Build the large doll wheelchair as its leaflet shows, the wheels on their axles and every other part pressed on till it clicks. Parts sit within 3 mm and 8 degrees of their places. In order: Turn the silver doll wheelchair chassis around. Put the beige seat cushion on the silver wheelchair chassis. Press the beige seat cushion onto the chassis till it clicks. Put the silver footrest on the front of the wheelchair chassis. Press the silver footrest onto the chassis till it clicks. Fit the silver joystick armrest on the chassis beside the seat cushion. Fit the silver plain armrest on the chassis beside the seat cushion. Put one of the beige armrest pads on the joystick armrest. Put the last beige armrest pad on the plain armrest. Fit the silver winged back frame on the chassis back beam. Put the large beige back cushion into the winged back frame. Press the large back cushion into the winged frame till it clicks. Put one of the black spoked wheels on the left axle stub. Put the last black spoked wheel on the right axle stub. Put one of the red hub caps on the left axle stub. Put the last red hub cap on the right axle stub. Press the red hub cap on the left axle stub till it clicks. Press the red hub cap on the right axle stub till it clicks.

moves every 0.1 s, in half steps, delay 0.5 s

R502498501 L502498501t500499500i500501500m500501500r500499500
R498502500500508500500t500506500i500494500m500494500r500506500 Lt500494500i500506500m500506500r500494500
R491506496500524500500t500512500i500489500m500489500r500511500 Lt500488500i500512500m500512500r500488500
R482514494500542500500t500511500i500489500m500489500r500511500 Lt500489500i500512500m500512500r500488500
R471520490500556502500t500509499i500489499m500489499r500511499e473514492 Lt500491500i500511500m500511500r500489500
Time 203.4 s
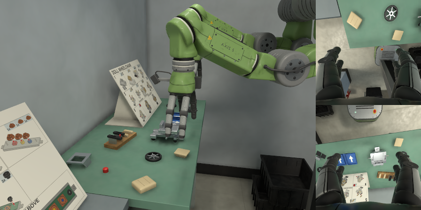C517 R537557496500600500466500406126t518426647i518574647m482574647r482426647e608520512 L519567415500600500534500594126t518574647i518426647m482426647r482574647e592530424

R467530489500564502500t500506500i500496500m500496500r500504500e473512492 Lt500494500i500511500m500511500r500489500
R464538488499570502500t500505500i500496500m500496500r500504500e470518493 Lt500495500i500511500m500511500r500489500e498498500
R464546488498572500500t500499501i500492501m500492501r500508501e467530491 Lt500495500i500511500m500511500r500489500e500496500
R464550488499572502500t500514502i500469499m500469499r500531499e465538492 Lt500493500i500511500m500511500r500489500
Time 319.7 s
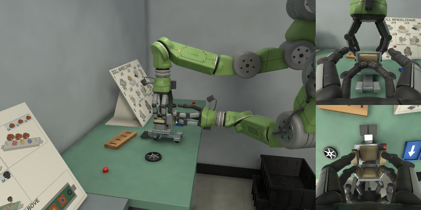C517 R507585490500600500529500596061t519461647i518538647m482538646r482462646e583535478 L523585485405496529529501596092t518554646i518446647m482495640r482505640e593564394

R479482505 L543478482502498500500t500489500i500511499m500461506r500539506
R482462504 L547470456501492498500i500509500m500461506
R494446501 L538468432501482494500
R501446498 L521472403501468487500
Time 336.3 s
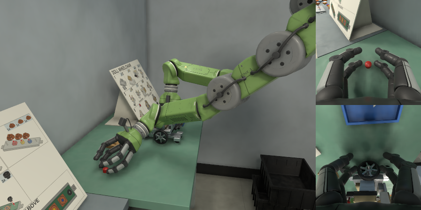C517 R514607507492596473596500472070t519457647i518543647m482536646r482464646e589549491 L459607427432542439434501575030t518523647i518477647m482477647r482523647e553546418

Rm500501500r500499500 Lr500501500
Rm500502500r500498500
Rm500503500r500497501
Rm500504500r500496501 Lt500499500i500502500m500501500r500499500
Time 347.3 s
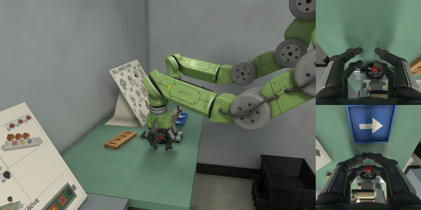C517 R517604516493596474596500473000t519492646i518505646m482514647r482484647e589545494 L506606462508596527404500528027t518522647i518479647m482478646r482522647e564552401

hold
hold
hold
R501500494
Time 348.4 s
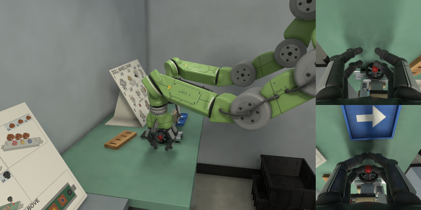C517 R516606513492596474596500472000t519491646i518504646m482514647r482484647e589546493 L506606462508596527404500528027t518522647i518479647m482478646r482522647e564552401

hold
hold
hold
Rt500500499i500498499m500495498r500505498
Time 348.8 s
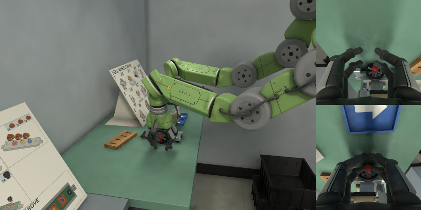C517 R515606510492596474596500472000t519491646i518504646m482514647r482484647e589546492 L506606462508596527404500528027t518522647i518479647m482478646r482522647e564552401

Rt500494500i500507500m500500499r500501499
Rt500487500i500517501m500506500r500496500
Rt500486500i500519501m500508500r500494500
Rm500507500r500494499
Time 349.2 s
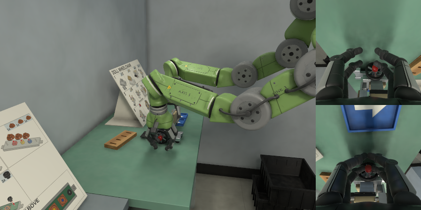C517 R515606510492596474596500472000t519491646i518504646m482514647r482484647e589547492 L506606462508596527404500528027t518522647i518479647m482478646r482522647e564552401

Rt500496500i500506500r500496500
hold
Rt500501500
R504498507 L503498503
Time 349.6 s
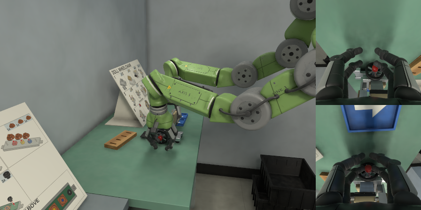C517 R515606510492596474596500472014t519483646i518513647m482517646r482482647e589547492 L506606462508596527404500528027t518522647i518479647m482478646r482522647e564552401

R509498522 L505498511
R518498527i500499500 L505498513
R528498516
R530498503500502500500
R522498491
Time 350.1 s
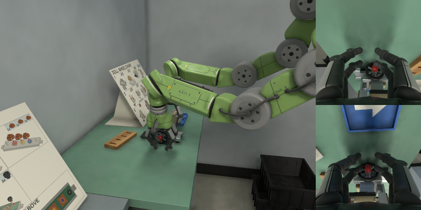C517 R515606510492596474596500472030t519476646i518523647m482522646r482478647e589547492 L506606462508596527404500528027t518522647i518479647m482478646r482522647e564552401

R513498487 L502498500
R505500487 L503498503
R500498490 L503500505
R498500490 L504500507
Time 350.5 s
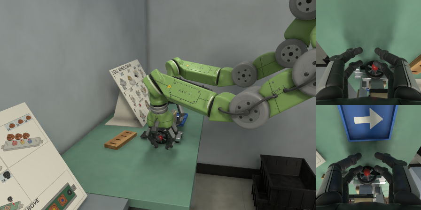C517 R519606515492596474596500472029t519477646i518522647m482522646r482477647e592547492 L507606464508596527404501528027t518522647i518479647m482478646r482522647e564552402

R498498490r500501500 L504498507
R500498490 L504498509
R499498486498498500500 L505496513
R498498484 L508496515
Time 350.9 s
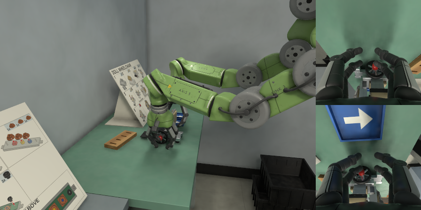C517 R521606512492596474596500471029t519477646i518522647m482522646r482477647e594548491 L507606465508596527404501528027t518522647i518479647m482478646r482522647e564552402

R498498482 L508496515
hold
Rr500499501
L505496513502504501500
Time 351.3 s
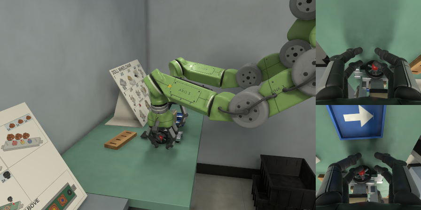C517 R521606512492596474596500471029t519477646i518522647m482522646r482478646e594548491 L507607465508596526404501527027t518522647i518479647m482478646r482521646e564552403

Rr500498501 Lr500502501
Lr500502502
R499500488 L504494509
R501500496 L502496501r500503502
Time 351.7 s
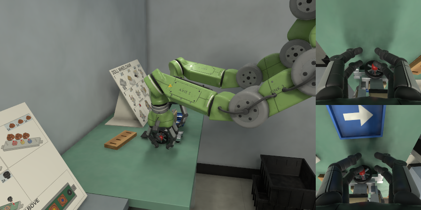C517 R521606512492596474595500470029t519477646i518522647m482522646r482479646e594548491 L507607466508596526404501526027t518522647i518479647m482478646r482521646e564552403

R505500503r500498501 L501496496
R506500509r500498501 L499498488
R508490517 L495490481
R508474525r500500499 L493474471
R510450533r500501499 L492450465r500499499
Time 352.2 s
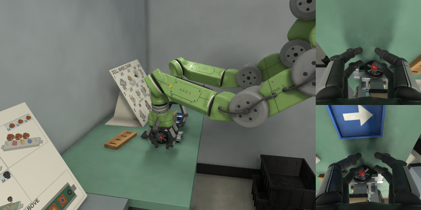C517 R521606512492596474595500470029t519477646i518522647m482522646r482479646e594548491 L507606466507596526404500527027t518522647i518479647m482478646r482521647e564552402

R512426536 L491426461
R516408543 L488410456
R518400549 L486400448
R515410548 L486410450
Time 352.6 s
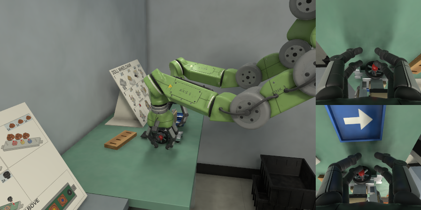C517 R522606514492596473596500472029t519477646i518522647m482522646r482477647e594548492 L507606464508596527404500528027t518522647i518479647m482478646r482523648e564552401

R513432538 L489432460
R509460522 L494460473
R504482509
hold
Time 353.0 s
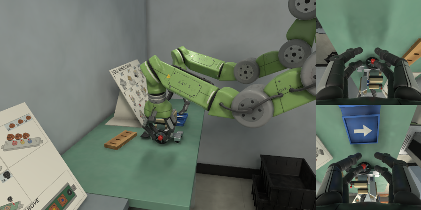C517 R524592522492596473596501472029t519477646i518522647m482522646r482478646e593542496 L505592456507596527404499528027t518522647i518479647m482478646r482522647e564549399

hold
hold
hold
hold
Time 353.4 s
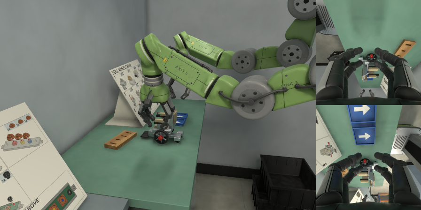C517 R526578530492596473596500472029t519477646i518522647m482522646r482478646e592534500 L502578448507596527404499528027t518522647i518479647m482478646r482522647e562543397

L501498498
hold
hold
hold
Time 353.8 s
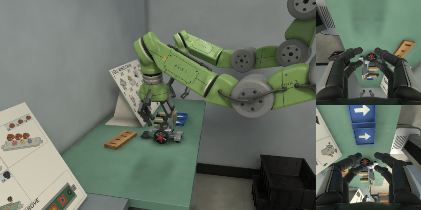C517 R526578530492596473596500472029t519477646i518522647m482522646r482478646e591533501 L502578448508596526404500528027t518522647i518479647m482478646r482522647e562543397

hold
hold
hold
hold
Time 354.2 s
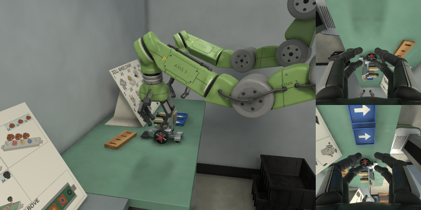C517 R526578530492596473596500472029t519477646i518522647m482522646r482478646e591533501 L502577448508596526404500528027t518522647i518479647m482478646r482522647e562543397

hold
hold
hold
hold
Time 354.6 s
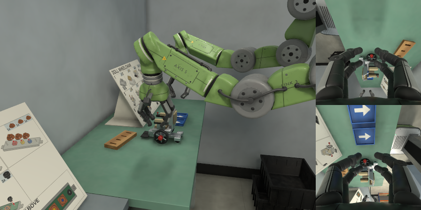C517 R526578530492596473596500472029t519477646i518522647m482522646r482478646e591533501 L502577448508596526404500528027t518522647i518479647m482478646r482522647e562543397

done
